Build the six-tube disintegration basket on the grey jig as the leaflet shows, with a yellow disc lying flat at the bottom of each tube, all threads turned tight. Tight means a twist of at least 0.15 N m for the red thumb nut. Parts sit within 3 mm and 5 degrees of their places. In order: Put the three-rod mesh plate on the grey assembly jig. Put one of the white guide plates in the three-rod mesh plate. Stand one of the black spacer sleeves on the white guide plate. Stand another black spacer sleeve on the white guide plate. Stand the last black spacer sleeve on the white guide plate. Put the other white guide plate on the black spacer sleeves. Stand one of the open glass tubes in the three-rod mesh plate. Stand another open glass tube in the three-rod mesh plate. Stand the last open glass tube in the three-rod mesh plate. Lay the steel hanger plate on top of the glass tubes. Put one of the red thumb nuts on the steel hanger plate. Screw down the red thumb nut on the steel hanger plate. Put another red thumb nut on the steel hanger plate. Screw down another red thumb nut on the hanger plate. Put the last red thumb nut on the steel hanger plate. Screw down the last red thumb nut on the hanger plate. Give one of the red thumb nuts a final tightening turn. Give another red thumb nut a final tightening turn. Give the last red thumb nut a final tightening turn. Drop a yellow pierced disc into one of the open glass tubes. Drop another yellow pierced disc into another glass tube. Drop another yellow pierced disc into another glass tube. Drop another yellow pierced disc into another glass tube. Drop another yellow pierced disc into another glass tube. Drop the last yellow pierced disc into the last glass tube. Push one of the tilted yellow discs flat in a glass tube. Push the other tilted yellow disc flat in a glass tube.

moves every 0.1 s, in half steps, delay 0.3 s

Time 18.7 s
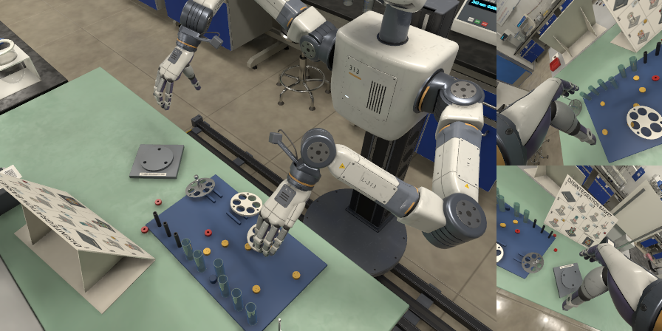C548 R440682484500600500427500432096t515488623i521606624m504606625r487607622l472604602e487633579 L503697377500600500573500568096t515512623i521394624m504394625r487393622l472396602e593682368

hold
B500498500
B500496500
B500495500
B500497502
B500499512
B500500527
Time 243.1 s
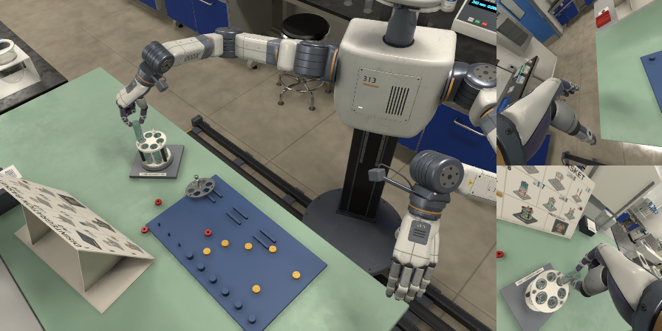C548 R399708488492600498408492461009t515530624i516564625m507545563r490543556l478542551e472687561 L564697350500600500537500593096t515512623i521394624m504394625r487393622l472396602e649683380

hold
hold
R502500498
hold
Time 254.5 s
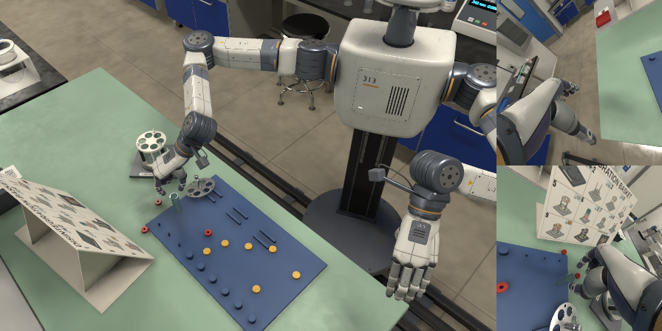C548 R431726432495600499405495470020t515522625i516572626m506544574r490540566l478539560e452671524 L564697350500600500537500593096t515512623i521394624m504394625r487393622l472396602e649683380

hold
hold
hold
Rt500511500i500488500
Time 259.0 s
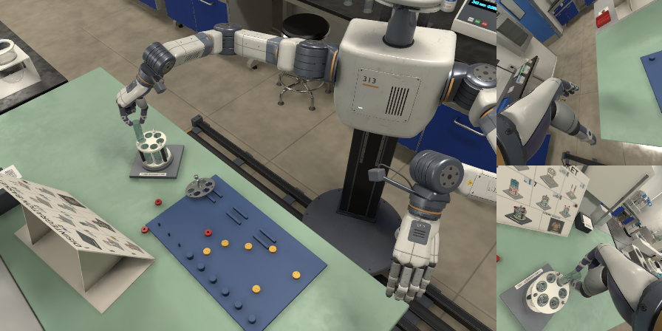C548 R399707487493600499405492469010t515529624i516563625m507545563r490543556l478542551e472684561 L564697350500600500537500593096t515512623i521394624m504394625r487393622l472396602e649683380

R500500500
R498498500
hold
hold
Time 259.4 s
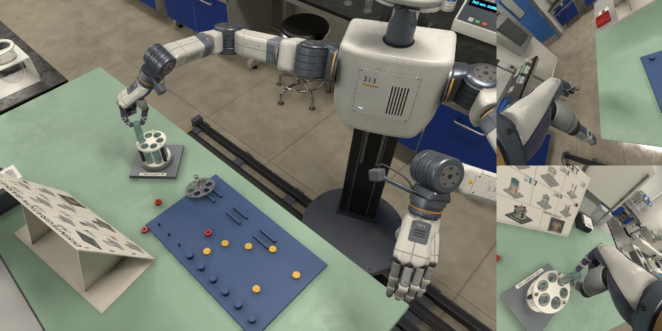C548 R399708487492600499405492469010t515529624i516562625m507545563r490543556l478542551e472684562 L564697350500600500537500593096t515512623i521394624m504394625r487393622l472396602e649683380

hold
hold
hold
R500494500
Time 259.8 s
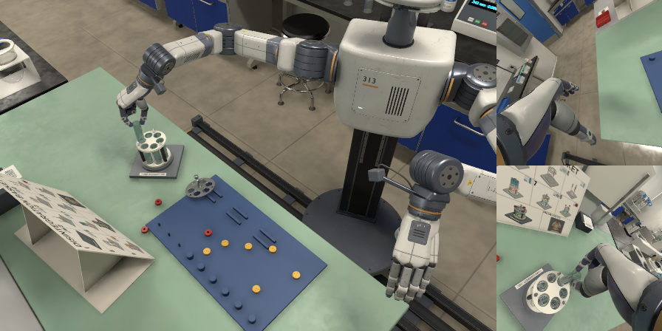C548 R399708487493600499405493469010t515529624i516563625m507545563r490543556l478542551e472684561 L564697350500600500537500593096t515512623i521394624m504394625r487393622l472396602e649683380

R500488500
hold
hold
hold
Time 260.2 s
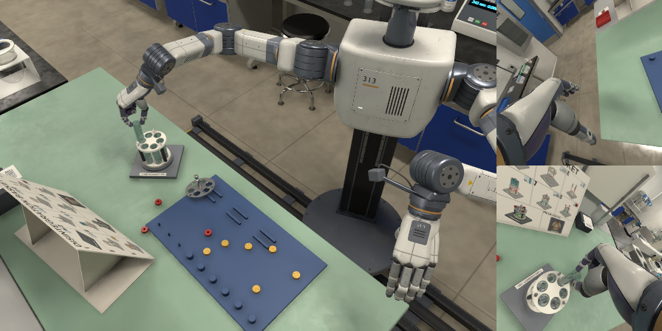C548 R399708487493600499405493469010t515529624i516563625m507545563r490543556l478542551e472684561 L564697350500600500537500593096t515512623i521394624m504394625r487393622l472396602e649683380

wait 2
R500500500502500502500
R500502498
R502506498
R500510500
R500512502
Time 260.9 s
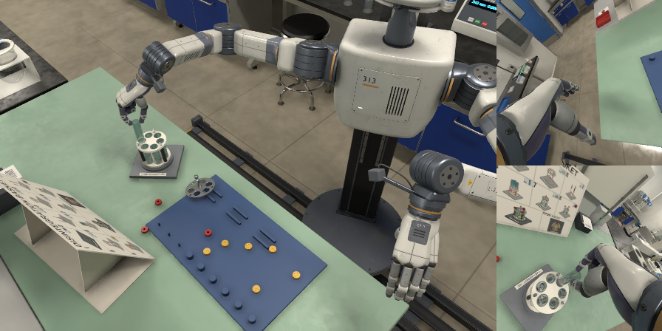C548 R399706487492600499405492469010t515529624i516563625m507545563r490543556l478542551e471683561 L564697350500600500537500593096t515512623i521394624m504394625r487393622l472396602e649683380

R500510502
R500500500
hold
hold
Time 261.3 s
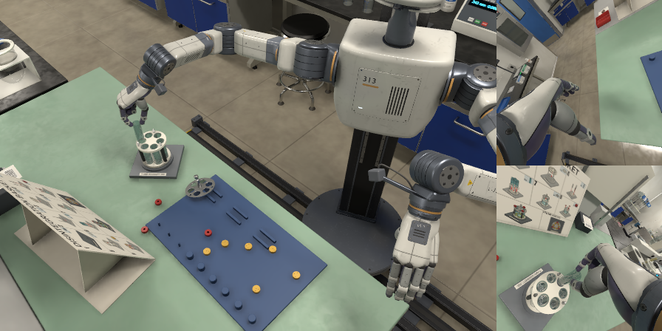C548 R399708487492600500405492469010t515529624i516563625m507545563r490543556l478542551e472683561 L564697350500600500537500593096t515512623i521394624m504394625r487393622l472396602e649683380

hold
hold
hold
R500494500
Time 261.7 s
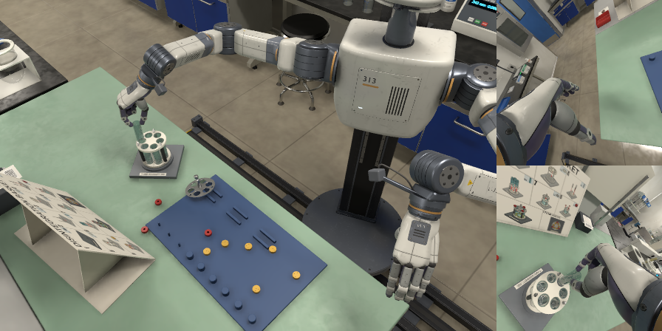C548 R399708487492600500405492469010t515529624i516563625m507545563r490543556l478542551e472683561 L564697350500600500537500593096t515512623i521394624m504394625r487393622l472396602e649683380

R500488500
hold
hold
R500498500
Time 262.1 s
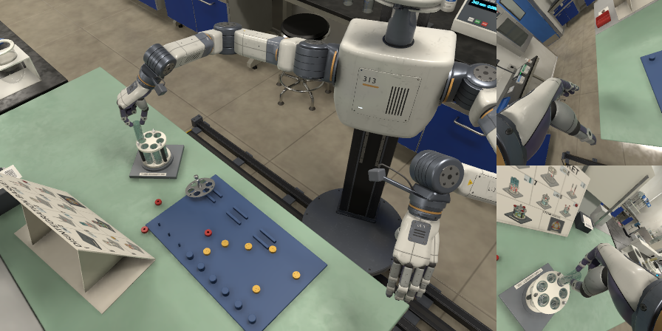C548 R399708487492600500405492469010t515529624i516563625m507545563r490543556l478542551e472683561 L564697350500600500537500593096t515512623i521394624m504394625r487393622l472396602e649683380

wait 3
R498500498
R498502498
R498506498
R500510500
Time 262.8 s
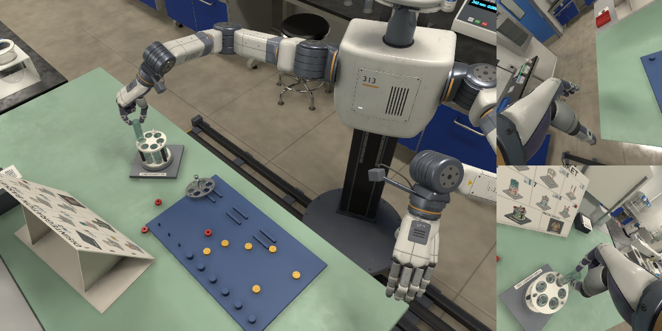C548 R399706487492600500405492469010t515529624i516563625m507545563r490543556l478542551e471683561 L564697350500600500537500593096t515512623i521394624m504394625r487393622l472396602e649683380

R500512500
R500512500
R500500500
hold
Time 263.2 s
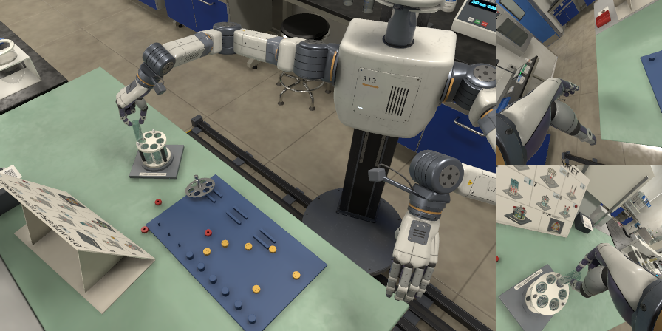C548 R399707487492600500405492469010t515529624i516563625m507545563r490543556l478542551e471683561 L564697350500600500537500593096t515512623i521394624m504394625r487393622l472396602e649683380

hold
hold
hold
Rt500514496i501488497
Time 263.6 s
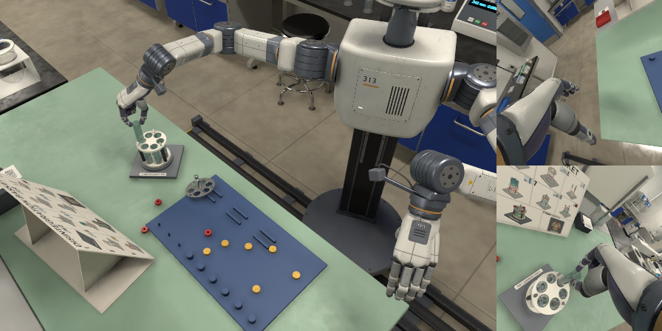C548 R399708487492600500405492469010t515529624i516563625m507545563r490543556l478542551e471683561 L564697350500600500537500593096t515512623i521394624m504394625r487393622l472396602e649683380

hold
R500496500
R500490500
R500490500
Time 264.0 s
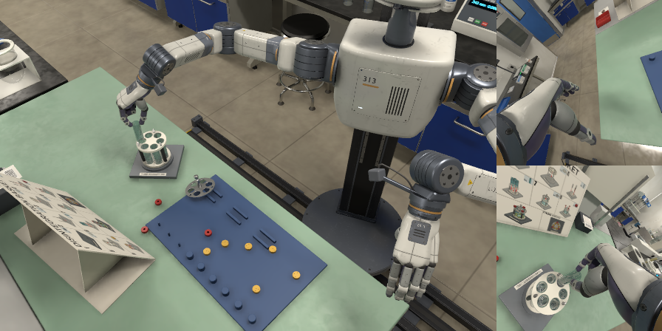C548 R399708487492600500405492469010t515529624i515563626m507545563r490543556l478542551e471683561 L564697350500600500537500593096t515512623i521394624m504394625r487393622l472396602e649683380

R500494500
hold
hold
hold
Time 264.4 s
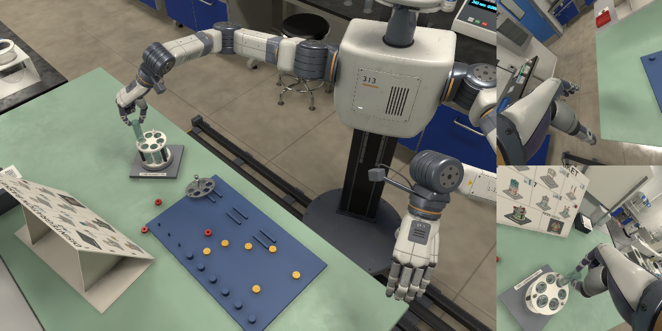C548 R399706487492600500405492469009t514529624i515563626m507545563r490543556l478542551e471683561 L564697350500600500537500593096t515512623i521394624m504394625r487393622l472396602e649683380

R502500502
R502500504
R502502504
R502506502
R502510500
R500510500
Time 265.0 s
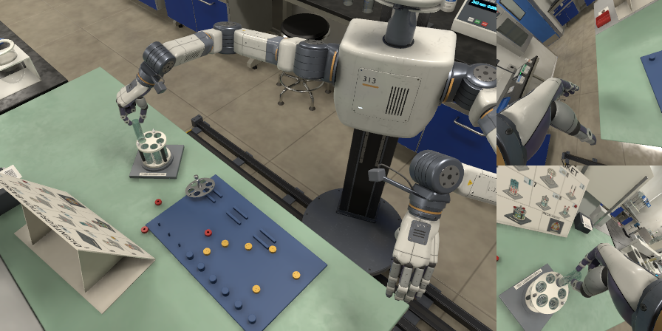C548 R399706487492600500405492469009t514529624i515563626m507545563r490543556l478542551e471683561 L564697350500600500537500593096t515512623i521394624m504394625r487393622l472396602e649683380

R500510500
R500510500t502512497i502487496
R500500500
hold
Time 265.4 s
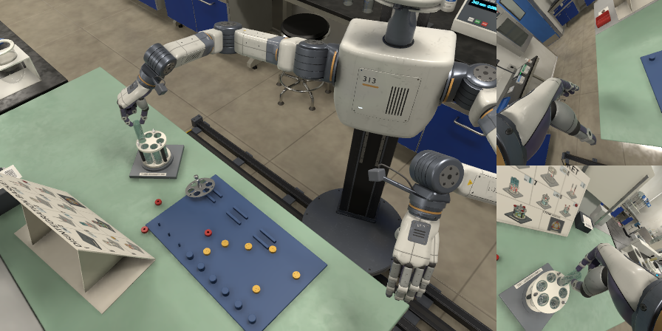C548 R399708487492600500405492469009t514530624i515563626m507545563r490543556l478542551e472683562 L564697350500600500537500593096t515512623i521394624m504394625r487393622l472396602e649683380

hold
hold
hold
R500500500
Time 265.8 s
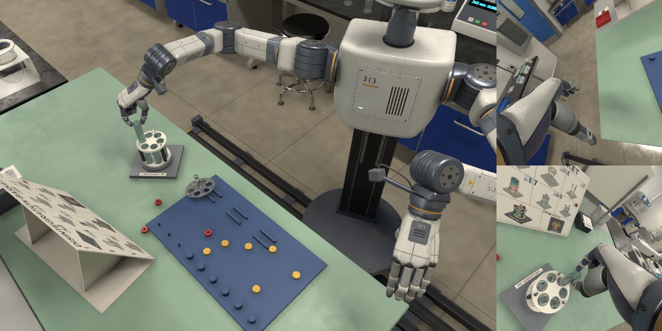C548 R399708487492600500405492469009t515529624i515563626m507545563r490543556l478542551e472683562 L564697350500600500537500593096t515512623i521394624m504394625r487393622l472396602e649683380

R500498500
R500494500
R500490500
R500490500
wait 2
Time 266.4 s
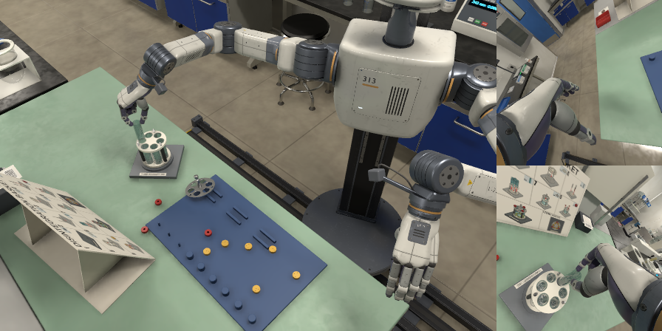C548 R399707487492600500405492469010t515529624i515563626m507545563r490543556l478542551e472683562 L564697350500600500537500593096t515512623i521394624m504394625r487393622l472396602e649683380

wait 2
R500500498
R498500496
R498504496
R500506498
R500508500
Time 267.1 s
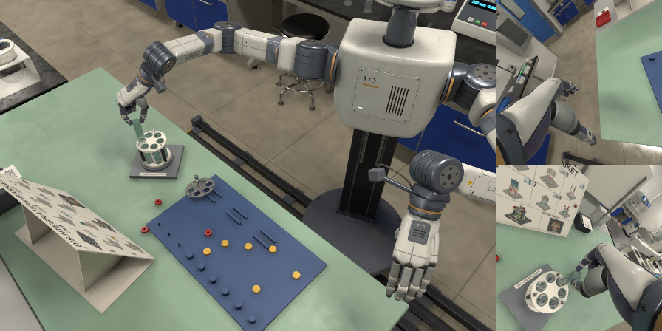C548 R399706487492600500405492469010t515529624i515563626m507545563r490543556l478542551e472683562 L564697350500600500537500593096t515512623i521394624m504394625r487393622l472396602e649683380

R500508500
R500508500
R500508500
R500500500
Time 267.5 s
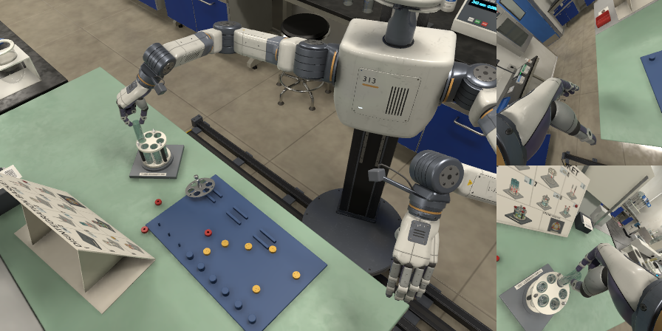C548 R399707487492600500405492469010t515529624i515563626m507545563r490543556l478542551e471682561 L564697350500600500537500593096t515512623i521394624m504394625r487393622l472396602e649683380

hold
hold
hold
hold
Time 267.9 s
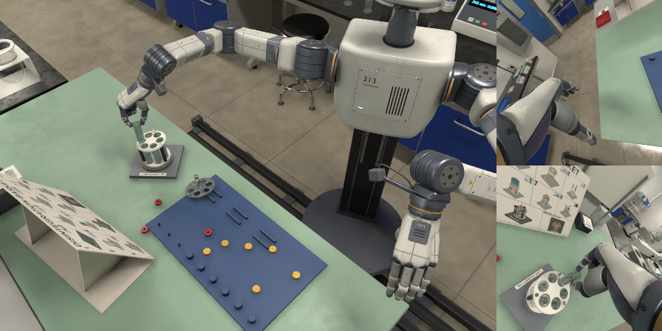C548 R399708487492600500405492469010t515529624i515563626m507545563r490543556l478542551e472682562 L564697350500600500537500593096t515512623i521394624m504394625r487393622l472396602e649683380

hold
R500494500
R500488500
hold
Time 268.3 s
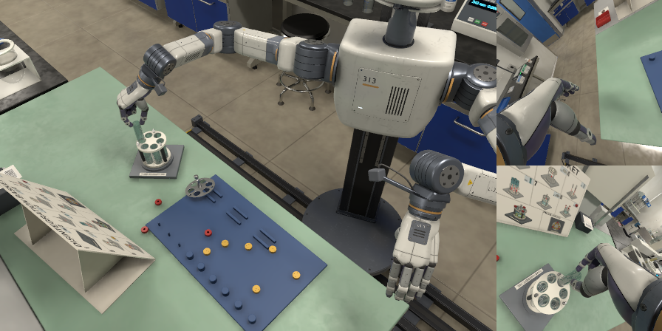C548 R399708487492600500405492469010t515529624i515563626m507545563r490543556l478542551e472682562 L564697350500600500537500593096t515512623i521394624m504394625r487393622l472396602e649683380

hold
hold
hold
R498500504
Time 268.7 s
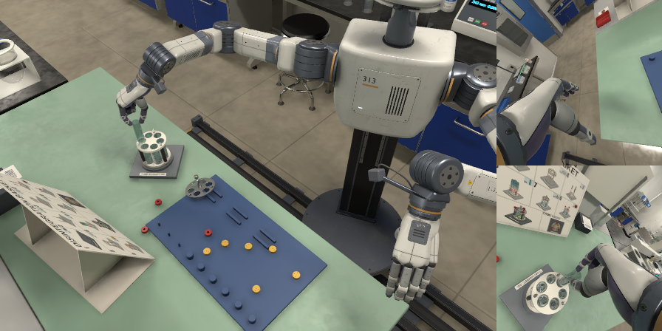C548 R399706487492600500405492469010t515529624i515563626m507545563r490543556l478542551e471682561 L564697350500600500537500593096t515512623i521394624m504394625r487393622l472396602e649683380

R498500506
R498504506
R500508502
R500510500
R500510498
R500510500
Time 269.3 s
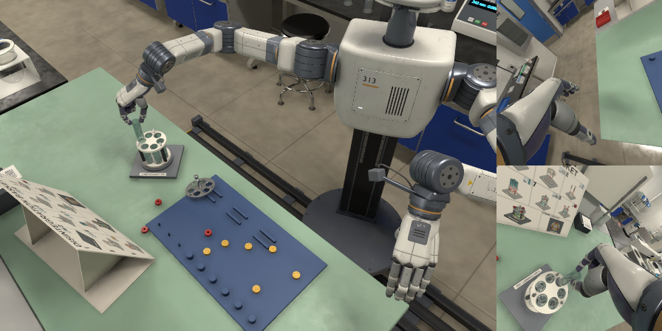C548 R399706488492600500405492469010t515529624i515563626m507545563r490543556l478542551e472682562 L564697350500600500537500593096t515512623i521394624m504394625r487393622l472396602e649683380

R500500500
R500498502t500513496
hold
hold
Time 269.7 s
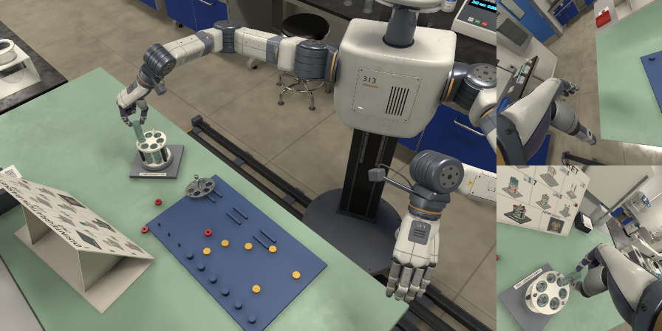C548 R399708487491600499405492469010t515529624i515563626m507545563r490543556l478542551e472682562 L564697350500600500537500593096t515512623i521394624m504394625r487393622l472396602e649683380

hold
hold
R500494500
R500490500
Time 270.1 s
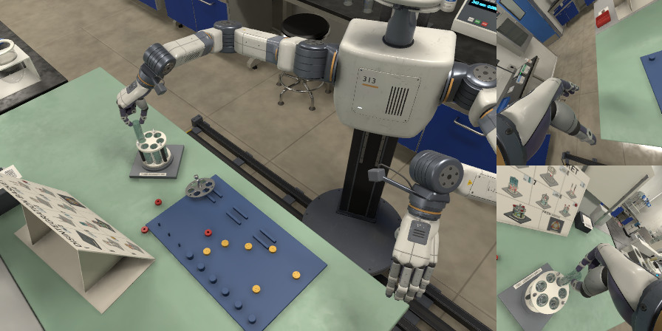C548 R399708488492600500405492469009t514529624i515563626m507545563r490543556l478542551e472682562 L564697350500600500537500593096t515512623i521394624m504394625r487393622l472396602e649683380

R500490500
hold
hold
hold
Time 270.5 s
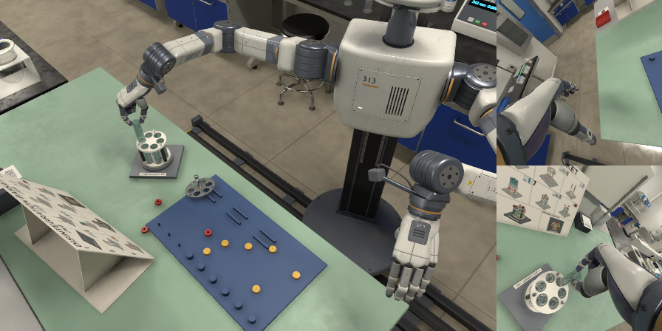C548 R399706488492600500405492469009t514529624i515563626m507545563r490543556l478542551e472682562 L564697350500600500537500593096t515512623i521394624m504394625r487393622l472396602e649683380

R500500498
R504500496
R504502496
R502506498
R500510500
R500510500
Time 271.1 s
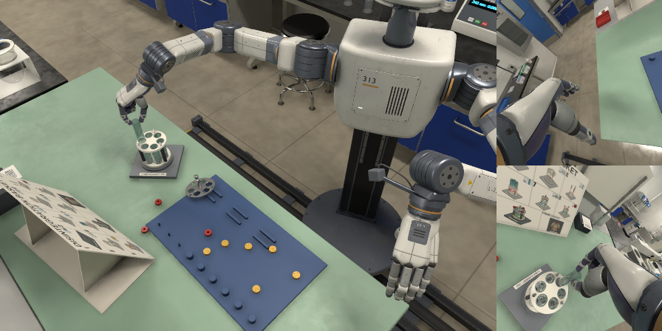C548 R399706487492600500405492469009t514529624i515563626m507545563r490543556l478542551e472682562 L564697350500600500537500593096t515512623i521394624m504394625r487393622l472396602e649683380

R500510500
R500510500
R500500500
hold
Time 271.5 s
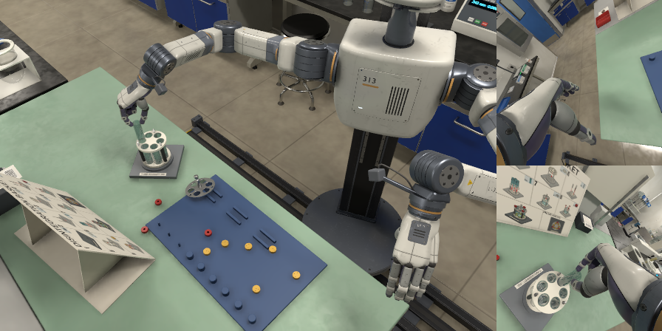C548 R399708487492600500405492469009t514529624i515563626m507545563r490543556l478542551e472682562 L564697350500600500537500593096t515512623i521394624m504394625r487393622l472396602e649683380

hold
hold
hold
hold
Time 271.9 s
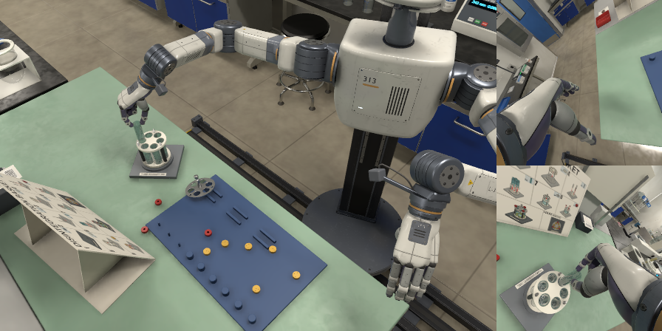C548 R399708487492600500405492469009t514529624i515563626m507545563r490543556l478542551e472682562 L564697350500600500537500593096t515512623i521394624m504394625r487393622l472396602e649683380

hold
R500492500
R500486500
R500488500
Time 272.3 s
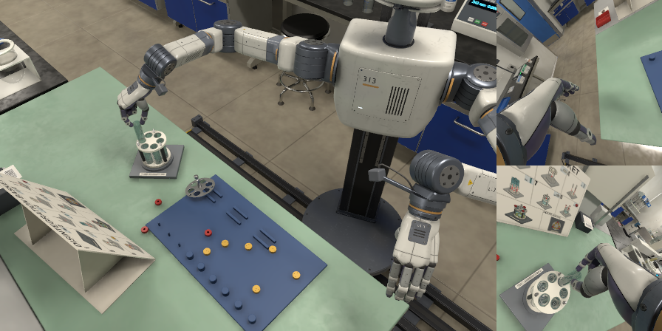C548 R399708487492600500405492469009t514529624i515563626m507545563r490543556l478542551e472682562 L564697350500600500537500593096t515512623i521394624m504394625r487393622l472396602e649683380

Rt502512497i502487496
hold
hold
hold
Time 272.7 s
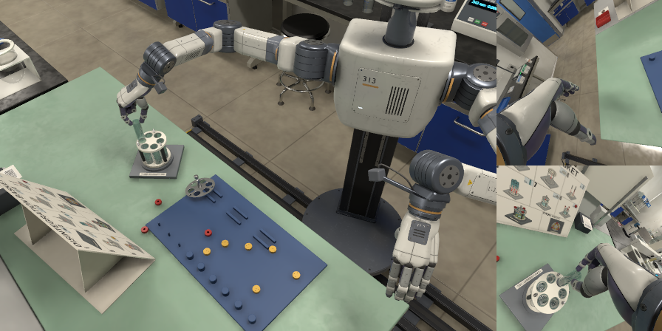C548 R399706487492600500405492469009t514529624i515563626m507545563r490543556l478542551e472681562 L564697350500600500537500593096t515512623i521394624m504394625r487393622l472396602e649683380

R496500502
R496502502
R496504502
R498506500
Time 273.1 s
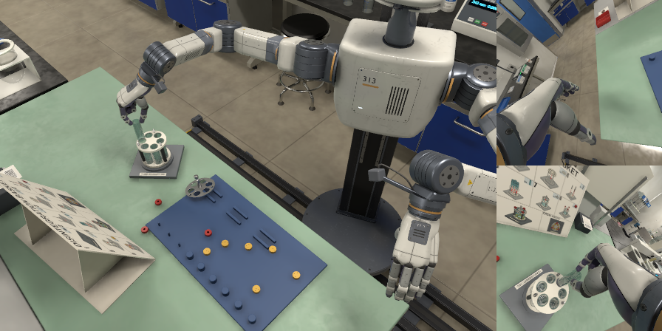C548 R399706487492600500405492469010t515529624i515563626m507545563r490543556l478542551e472681562 L564697350500600500537500593096t515512623i521394624m504394625r487393622l472396602e649683380

R500508500
R500508500
R500508500
R500508500
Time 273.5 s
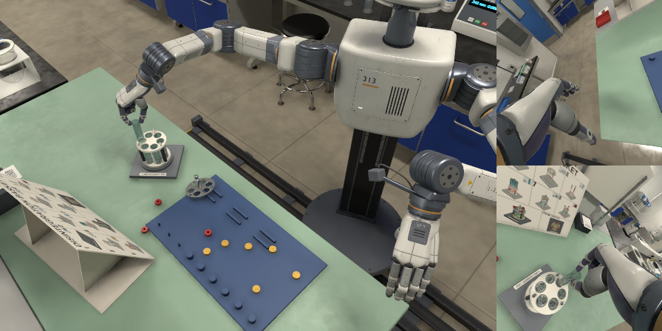C548 R399707487492600500405492469010t515529624i515563626m507545563r490543556l478542551e472681562 L564697350500600500537500593096t515512623i521394624m504394625r487393622l472396602e649683380

R500510500
R500498500
hold
hold
